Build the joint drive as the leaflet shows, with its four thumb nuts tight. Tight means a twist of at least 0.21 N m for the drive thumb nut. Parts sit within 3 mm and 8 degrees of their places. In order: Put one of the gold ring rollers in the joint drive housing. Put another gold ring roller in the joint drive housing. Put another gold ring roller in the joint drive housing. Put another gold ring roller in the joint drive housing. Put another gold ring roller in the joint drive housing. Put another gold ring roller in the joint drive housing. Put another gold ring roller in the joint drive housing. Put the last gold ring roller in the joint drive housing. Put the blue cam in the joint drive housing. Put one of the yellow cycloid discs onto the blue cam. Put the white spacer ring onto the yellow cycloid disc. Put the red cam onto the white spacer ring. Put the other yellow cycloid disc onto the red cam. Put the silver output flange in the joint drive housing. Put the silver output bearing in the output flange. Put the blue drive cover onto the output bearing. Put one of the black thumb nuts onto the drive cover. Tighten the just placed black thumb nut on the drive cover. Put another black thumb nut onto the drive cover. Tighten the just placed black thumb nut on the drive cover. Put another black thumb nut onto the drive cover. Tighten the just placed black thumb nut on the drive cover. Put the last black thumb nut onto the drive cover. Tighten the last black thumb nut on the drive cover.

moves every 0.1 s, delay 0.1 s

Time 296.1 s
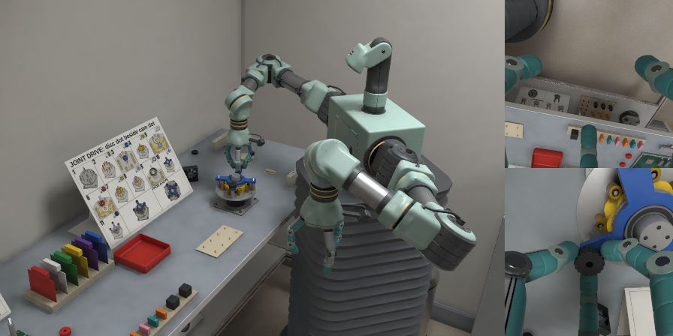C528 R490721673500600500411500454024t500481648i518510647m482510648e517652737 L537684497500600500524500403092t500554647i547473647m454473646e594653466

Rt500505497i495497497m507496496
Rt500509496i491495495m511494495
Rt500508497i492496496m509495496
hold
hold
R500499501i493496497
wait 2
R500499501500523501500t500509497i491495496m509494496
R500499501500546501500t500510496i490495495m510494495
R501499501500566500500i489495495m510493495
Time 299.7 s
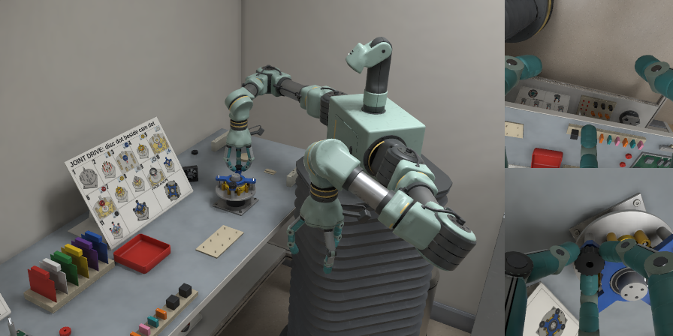C528 R490722673500600500492500400022t500482647i517509646m483510647e517663737 L537684497500600500524500403092t500554647i547473647m454473646e594653466

R501498500500553500500
R500499500500530500500m510491495
Rt500508497i491495496m508492496
Rt500507497i493496496m506493496
Ri492496496m507494496
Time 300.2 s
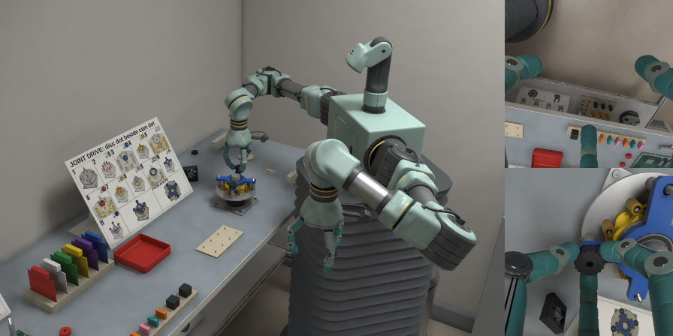C528 R490722673500600500439500421022t500481647i517509646m483509647e517664737 L537684497500600500524500403092t500554647i547473647m454473646e594653466

Rm506494497
Rt500504499i496498499m503497499
R501498501500499500500t500501500i500500501m500500501
R501498501500486500500t500499500i501501500m499501500
R501499501500465500500t500497500i502501500m498501500
R501499500500445500500t500496499i503502499m497502499
R501499500500432500500t500495499i504502499m496502499
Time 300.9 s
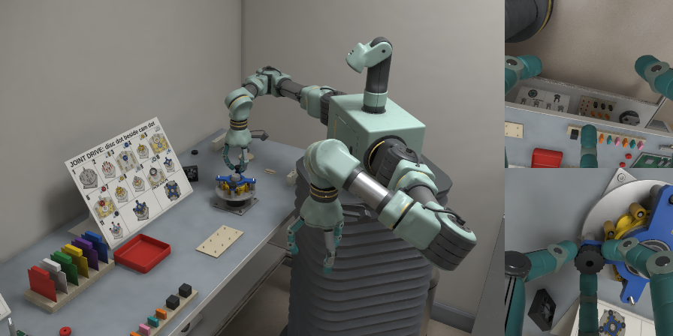C528 R490721673500600500455500411027t500479647i520511647m482510647e517664737 L537684497500600500524500403092t500554647i547473647m454473646e594653466

R501499500500427500500i504502500e498493500
R501499501500425500500t500498500i501501500
R501499501500424500500m499501500
R501499501500424500500
R501499500500424501500
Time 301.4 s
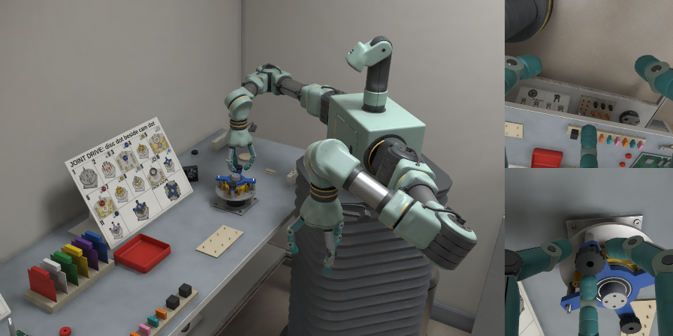C528 R490721673500600500551500414035t500474647i522513646m478512646e517662737 L537684497500600500524500403092t500554647i547473647m454473646e594653466

R501499500500424501500
R501499500500424501500e499493499 Le499500500
R501499501500424500500
R501499501500424500500
R501499500500424500500
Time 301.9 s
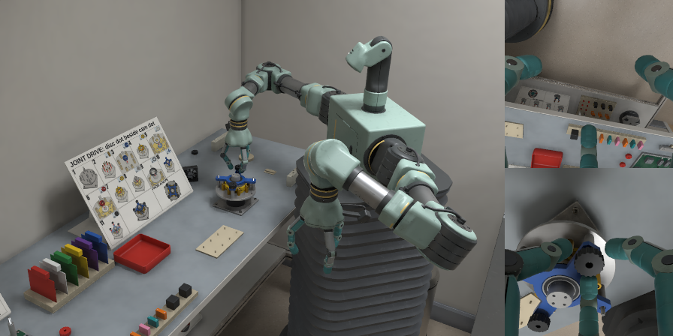C528 R490722673500600500600500501035t500474647i522513646m478512646e517660737 L537684497500600500524500403092t500554647i547473647m454473646e594653466

R501499500500424500500
R501498500500424501500
R501498500500424501500e499492498
R501499500500424501500
R501499501500424500500
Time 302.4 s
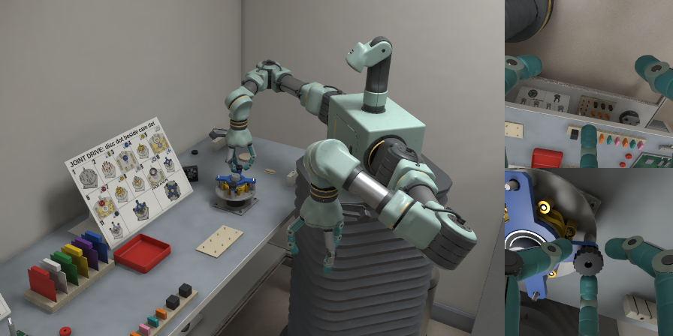C528 R490722673500600500540500592035t500474647i522513646m478512646e517657737 L537684497500600500524500403092t500554647i547473647m454473646e594653466

R501499501501424500500
R501499501500424500500
R501499500500424500500
R501499500500424500500
R501498500500424500500e499492499
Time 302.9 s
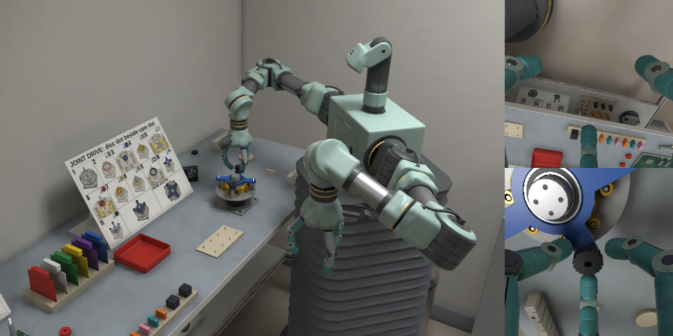C528 R490722673500600500450500586035t500474647i522513646m478512646e517656737 L537684497500600500524500403092t500554647i547473647m454473646e594653466

R501499500500424500500
R501499500500424500500
R501499501500425500500
R501499501500425500500
R501499501500436500500t500505500i496498500m504498500
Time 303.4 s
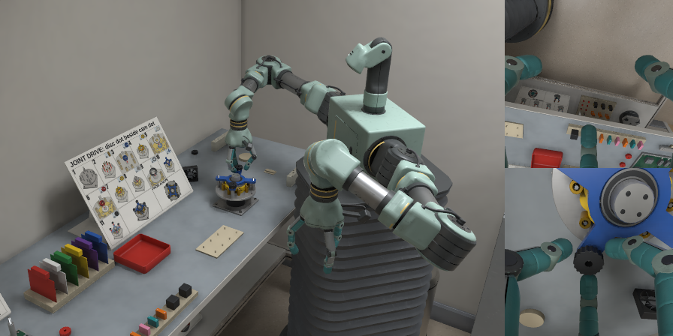C528 R490722673500600500400500500035t500474647i522513646m478512646e517654737 L537684497500600500524500403092t500554647i547473647m454473646e594653466

R501499501500457500500
Rt500505500
Rt500505500i496498500m504498500
R501499500500498501500t500505500i496498500m504498500
Rt500500499i501500500m504498500
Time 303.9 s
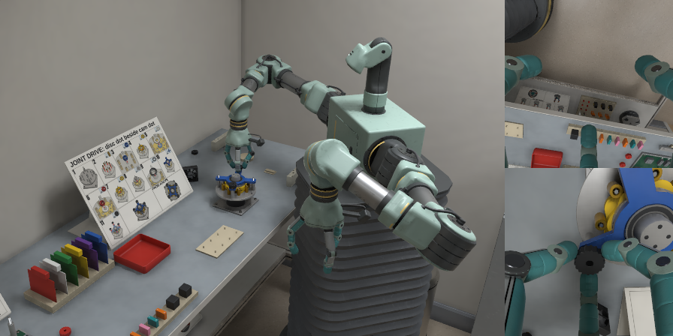C528 R490722673501600500411500454025t500480647i518511647m482510646e517653737 L537684497500600500524500403092t500554647i547473647m454473646e594653466

Rt500503499i498499499m501499499
R500499500500500500500t500506497i494496497m505497497
R501499500500504500500t500509497i491495496m507496496
R501499500500523500500t500508497e499498500
R501498500500546500500
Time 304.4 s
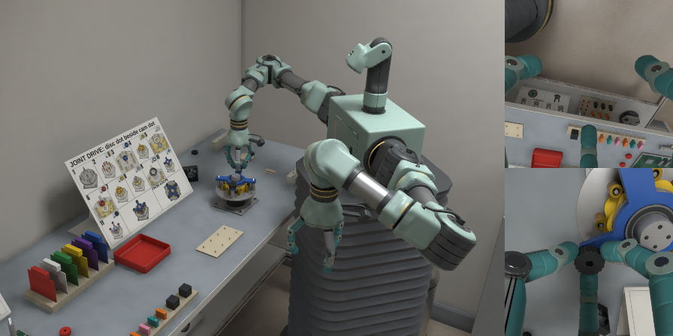C528 R490722673500600500411500455023t500481647i517510646m484509646e517653737 L537684497500600500524500403092t500554647i547473647m454473646e594653466

R500498500500565500500
R500499500500573500500
R500499500500575500500
R500499500499576500500t500509496i491495496m508494496
R500499501499576501500i490495495m509494495e501503501
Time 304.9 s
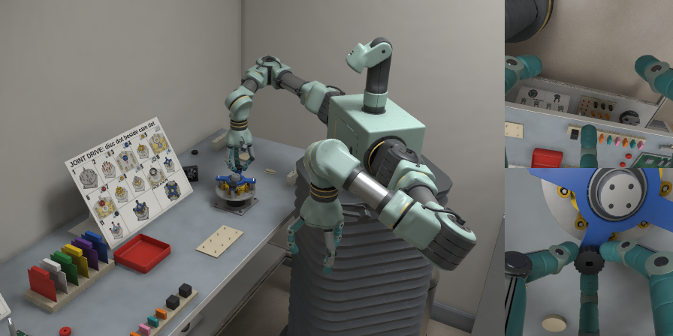C528 R490722673501600500413500549023t500481647i517510646m484510646e517655737 L537684497500600500524500403092t500554647i547473647m454473646e594653466

R500499501500577501500t500510496i489494495m510494495
R500498501500576500500
R500498501500577500500
R500498501500576500500
R500499501500577500500
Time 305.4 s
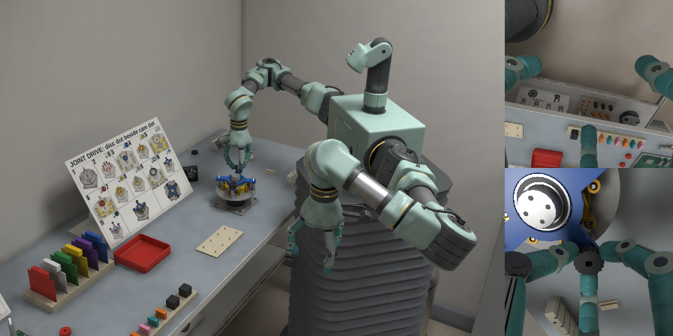C528 R490722673501600500499500600022t500481647i517509646m484509646e517656737 L537684497500600500524500403092t500554647i547473647m454473646e594653466

R500499501500576500500
R500499501500576501500
R500498501500576501500e499502499
R501498501500577500500
R501499501500577500500
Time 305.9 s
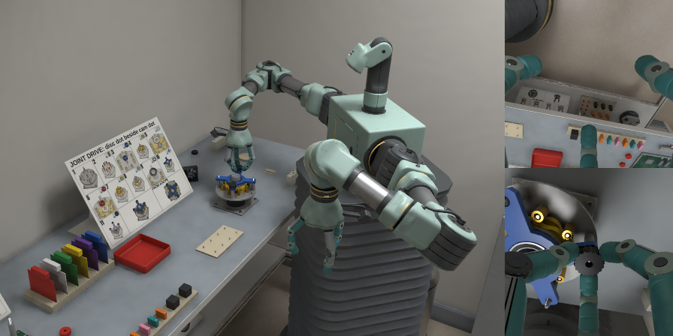C528 R490722672500600500580500560022t500481647i517510646m483510646e517659737 L538684497500600500524500403092t500554647i547473647m454473646e594653466

R501499501500577500500
R501499501500576500500
R501499501500576500500
R501499501500576500500
R501499501500576500500i490494495m510492495
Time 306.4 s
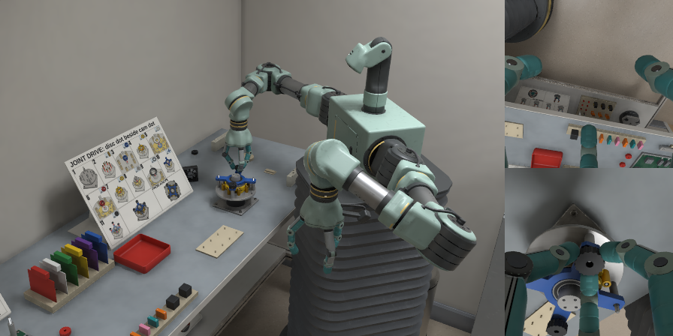C528 R490722672500600500592500461022t500482647i517510646m484510646e517661737 L537684497500600500524500403092t500554647i547473647m454473646e594653466

R501499501500576500500e500504499
R501499501499576500500
R501498501499577500500
R501499501499577500500
R501498501500577500500
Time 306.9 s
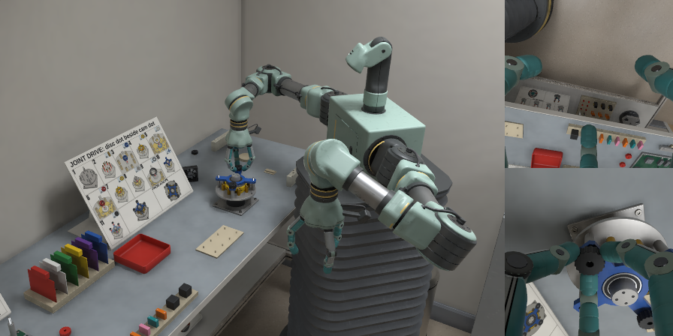C528 R490722673500600500512500401022t500482647i517510646m484510646e517663737 L537684497500600500524500403092t500554647i547473647m454473646e594653466

R501499500500572500500e498502500
R501499500500553500500
hold
Rt500508497i491495496m508494496
R501498500500503500500t500507497i493496497m506495497
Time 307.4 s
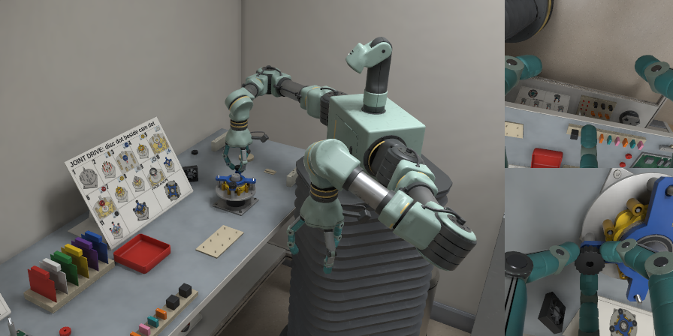C528 R490722673500600500439500421022t500482647i517510646m484509646e517664737 L537684497500600500524500403092t500554647i547473647m454473646e594653466

hold
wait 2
R501499500500499500500t500504498i496498498m503497498
R501499500500495500500t500501500i499500500m501500500
R501499500500476500500t500499500i501501500m499501500
R501499500500455500500t500497500i502501500m498501500
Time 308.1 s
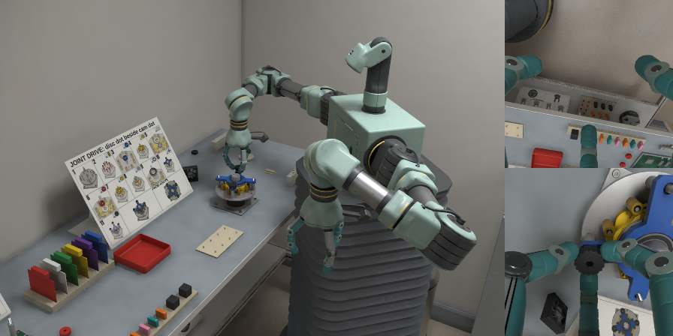C528 R490722673500600500439500421024t500481647i518510646m483510646e517664737 L537684497500600500524500403092t500554647i547473647m454473646e594653466

R501499501500437500500t500496500i504502500m497502500
R501499501500428500500t500496500i504502500m497502500
R501499501500425500500t500496500i502501500
R501499500500424500500
R501499500500424500500t500499499
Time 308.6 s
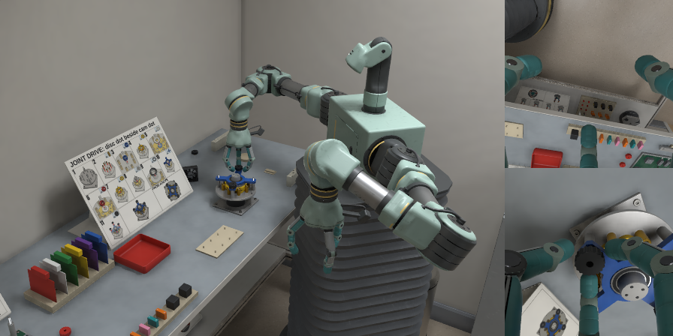C528 R490722673500600500512500401033t500475647i522513647m479512647e517663737 L537684497500600500524500403092t500554647i547473647m454473646e594653466

R500498500500424500500e499493498
R501499500500424500500
R500498500500424501500
R501499500500424501500
R501499501500424501500
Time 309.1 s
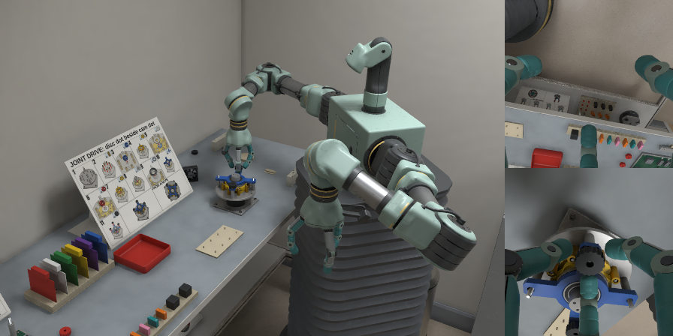C528 R490722673500600500595500470034t500474646i522513647m479512647e517660737 L537684497500600500524500403092t500554647i547473647m454473646e594653466

R501499501500424500500e500493500
R501499501500424500500
R501498500500424500500
R501499500500424500500
R501499500500423500500
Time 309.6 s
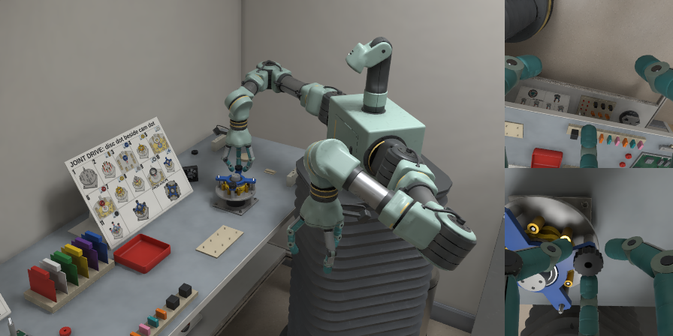C528 R490722673500600500580500559034t500474646i522513647m479512647e517658737 L537684497500600500524500403092t500554647i547473647m454473646e594653466

R501499501500423501500
R501499501500424501500e499494498
R501499501500424501500
R501499500500424500500
R501499500500424500500
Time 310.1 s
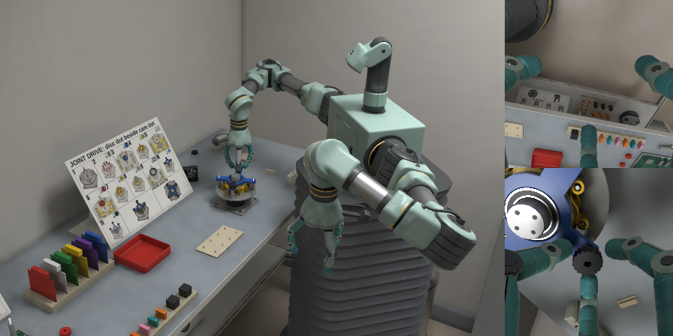C528 R490722673500600500489500599034t500474646i522513647m479512647e517657737 L537684497500600500524500403092t500554647i547473647m454473646e594653466

R501499500501424500500
R501498500500424500500e499492499
R501498500500424500500
R501499501500424500500
R501499501500424500500
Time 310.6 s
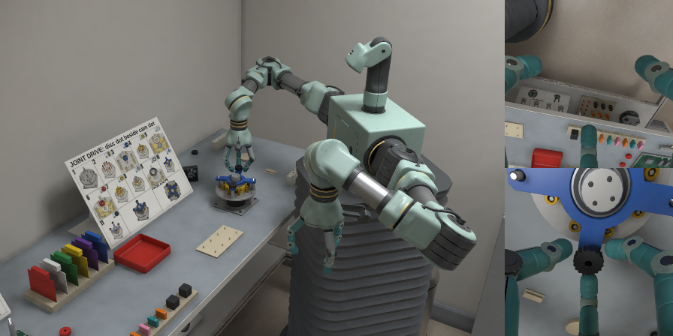C528 R490722673500600500408500540034t500474646i522513647m479512647e517654737 L537684497500600500524500403092t500554647i547473647m454473646e594653466

R501499501500427500500t500504500i496498500m504498500
R501499500500446500500i496497500m504497500
R501499500500468500500t500504500i496497500m504497500
Rt500504500i496497500m505497500
Rt500504500i500499500m505498500
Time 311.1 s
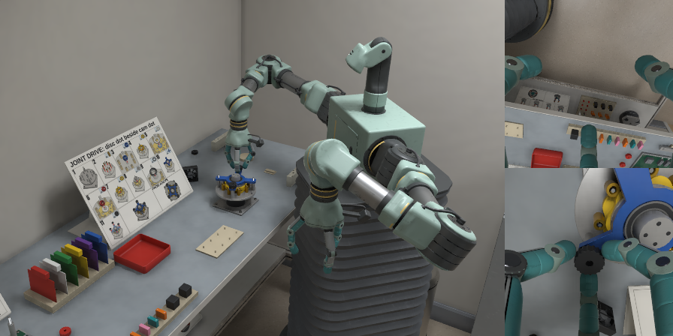C528 R490722673500600500410500456027t500478646i519511647m482510647e517653737 L537684497500600500524500403092t500554647i547473647m454473646e594653466

Rt500501500i498499499m502500499
Rt500503498i494496497m506497497
Rt500505497i491494495m509495495
Ri491494496
R501499501500512500500t500505498
R501498501500534500500e499499499
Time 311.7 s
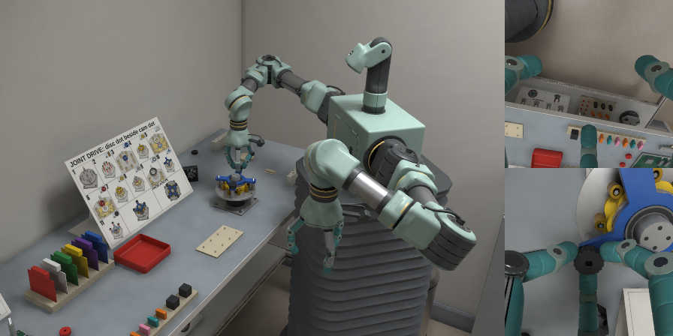C528 R490722673500600500412500453023t500480646i517510646m483509647e517653737 L537684497500600500524500403092t500554647i547473647m454473646e594653466

R501498501500556500500
R501498500500570500500t500506498i491496496
R501499500500575500500i490496496
R501499500500576500500t500507497i489495495m509494495
R501499500500576501500t500508497i488495495m510493495
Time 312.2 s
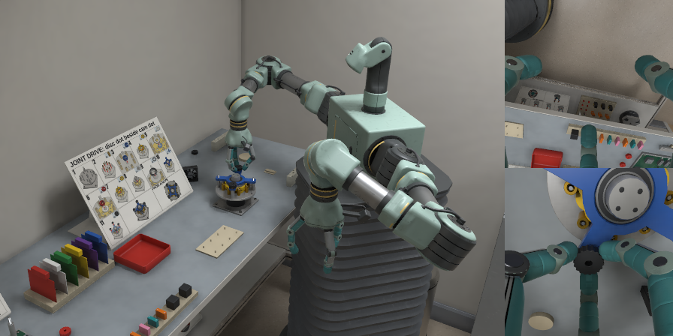C528 R490722673501600500408501539023t500480646i517509646m484509646e517654737 L537684497500600500524500403092t500554647i547473647m454473646e594653466

R501498500500576501500e499504500
R501499500500576500500
R500499500500577500500
R500499500500577500500
R500498500500577500500
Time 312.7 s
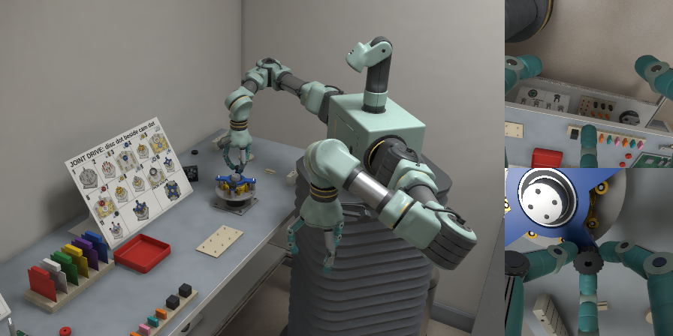C528 R490722673500600500477500597022t500480646i516510646m484509647e517656737 L537684497500600500524500403092t500554647i547473647m454473646e594653466

R500499500500576501500e500502501
R500499501500576501500
R500499501500576500500
R500498501500576500500
R500499501499577500500
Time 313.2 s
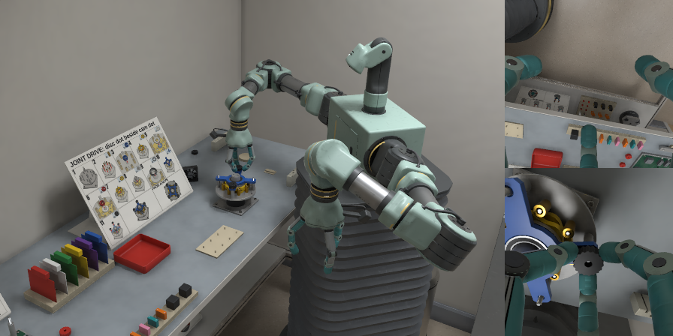C528 R490722673500600500573500569022t500480646i516510646m483509647e517658737 L538684497500600500524500403092t500554647i547473647m454473646e594653466

R500499501500577500500
R500499501500577500500
R500499501500576500500
R500499501500576500500e499503499
R501499501500576500500i490493495m512493494
